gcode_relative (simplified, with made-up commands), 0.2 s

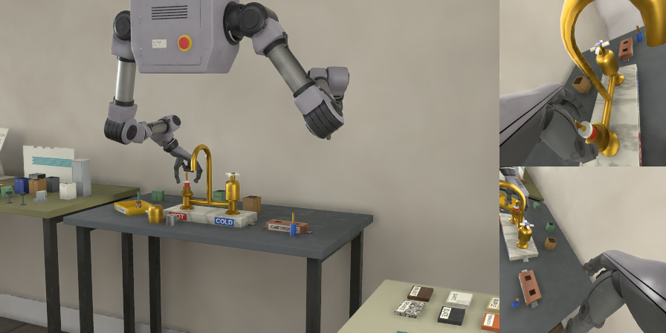R 409 -305 358, 0 0 -100, 85 53 0, 96, tips 15 -12 123, 26 105 124, 5 106 125, -16 106 122, -40 102 103. L 445 278 152, 0 0 -100, -66 75 0, 55, tips 15 -12 124, 24 -81 125, 5 -81 125, -11 -40 66, -27 -37 59. Base. Camera -1669 -1038 561, 89 44 -14, 44 -90 0

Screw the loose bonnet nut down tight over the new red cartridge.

T2 G91 G1 X0.1 Y-0.1 Z13.7 A0.0 B0.0 C0.0 S54.0
